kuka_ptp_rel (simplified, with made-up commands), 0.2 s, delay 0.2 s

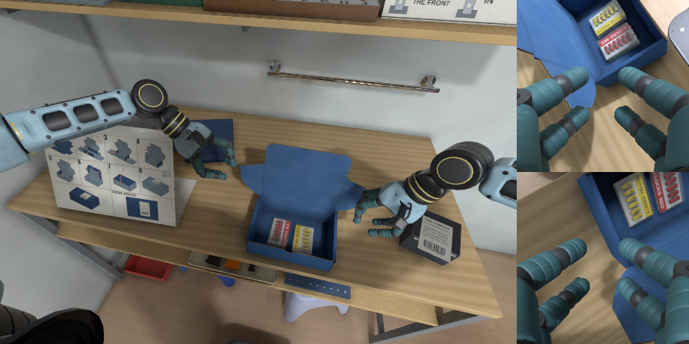R joints 96 57 -107 109 101 -62 -19, 451 -167 1016, 0 32 -95, 41 86 30, 24, tips 19 -20 131, 19 20 131, -19 20 131, -19 -19 131. L joints 88 65 -96 98 127 -64 -14, 481 190 1074, -1 -66 -75, -83 43 -37, 22, tips 19 19 131, 19 -19 130, -19 -19 130, -19 18 130. Torso joints 799. Base. Camera 129 18 1496, 64 16 -75, 24 -97 0

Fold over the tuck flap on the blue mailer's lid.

R: PTP_REL {A1 -2.04, A2 -0.15, A3 2.89, A4 -6.47, A5 11.22, A6 -1.19, A7 4.19}
R: GRIP(24.2)
L: PTP_REL {A1 -1.57, A2 -2.50, A3 1.33, A4 -4.17, A5 5.77, A6 -0.24, A7 3.53}
L: GRIP(23.1)
